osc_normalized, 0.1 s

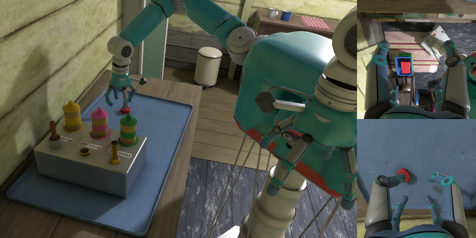R 307 -580 73, 0 0 -100, 99 -10 0, 59, tips 0 -36 123, 36 0 123, 0 36 123, -36 0 123. L 391 153 382, -1 0 -100, 0 -100 0, 126, tips 0 73 123, 73 0 123, 0 -73 123, -73 0 123. Base. Camera 768 274 679, -55 -61 -57, -79 60 12

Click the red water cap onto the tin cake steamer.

[-0.054, -0.034, -0.050, 0.000, 0.000, 0.000, 0.06, 0.000, 0.000, 0.000, 0.000, 0.000, 0.000, 0.000, 0.000, 0.000, 0.000, 0.000, 0.000, 0.000, 0.000, 0.000, 0.000, 0.000, 0.000, -1.00, 0.000, 0.000, 0.000, 0.000, 0.000, 0.000, 0.000, 0.000, 0.000, 0.000, 0.000, 0.000, 0.000, 0.000, 0.000]
